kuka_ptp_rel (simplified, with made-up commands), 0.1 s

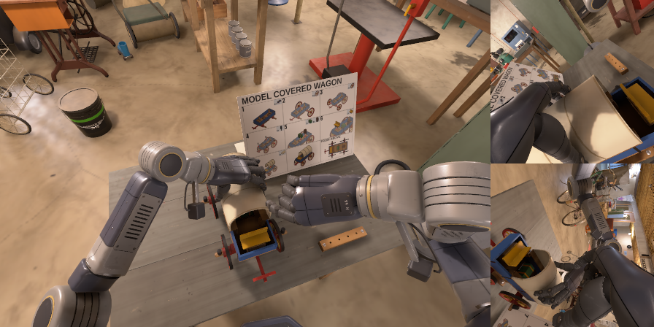R joints 20 69 -38 123 68 -97 -34, 398 -8 328, 66 11 -75, -16 99 0, 55, tips 15 -1 125, 15 95 125, 6 44 74, -10 40 66, -21 39 60. L joints 40 66 -62 89 92 -78 -39, 498 80 191, 4 -16 -99, -19 97 -16, 96, tips 7 11 123, 28 -106 121, 2 -106 121, -22 -106 119, -35 -118 92. Torso joints 534. Base. Camera 204 122 731, 57 -10 -81, -16 -99 2

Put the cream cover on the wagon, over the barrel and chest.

R: GRIP(54.5)
L: PTP_REL {A1 0.01, A2 -0.26, A3 -0.15, A4 -0.02, A5 -0.19, A6 0.14, A7 -0.16}
L: GRIP(86.6)
